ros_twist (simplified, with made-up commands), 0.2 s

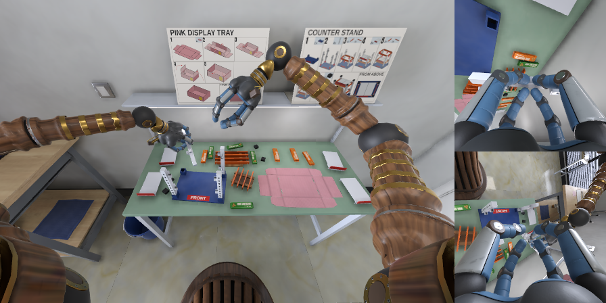R 604 27 433, -29 68 -67, 79 57 23, 33, tips 0 -26 179, 25 0 179, 0 26 179, -26 0 178. L 732 225 203, 43 -32 -84, 45 89 -11, 20, tips 0 20 176, 19 5 175, -3 -19 176, -19 -5 176. Base. Head 0 46. Camera 119 1 765, 69 0 -72, 0 -100 0

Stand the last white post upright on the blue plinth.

right_twist: {linear: {x: 0.021, y: 0.125, z: 0.094}, angular: {x: -0.07, y: 0.16, z: 0.01}}
right_gripper: {position: 0.033}
right_thumb: {thumb_x: 0.000, thumb_y: 0.000, thumb_z: 0.000}
right_index: {index_x: 0.000, index_y: 0.000, index_z: 0.000}
right_middle: {middle_x: 0.000, middle_y: 0.000, middle_z: 0.000}
right_ring: {ring_x: 0.000, ring_y: 0.000, ring_z: 0.000}
left_twist: {linear: {x: -0.149, y: -0.055, z: 0.155}, angular: {x: 0.24, y: -0.35, z: -1.20}}
left_gripper: {position: 0.005}
left_thumb: {thumb_x: 0.000, thumb_y: 0.000, thumb_z: 0.000}
left_index: {index_x: 0.000, index_y: 0.000, index_z: 0.000}
left_middle: {middle_x: 0.000, middle_y: 0.000, middle_z: 0.000}
left_ring: {ring_x: 0.000, ring_y: 0.000, ring_z: 0.000}
cmd_vel: {linear: {x: 0.000, y: 0.000}, angular: {z: 0.00}}
head: {pan: 0.00, tilt: 0.00}
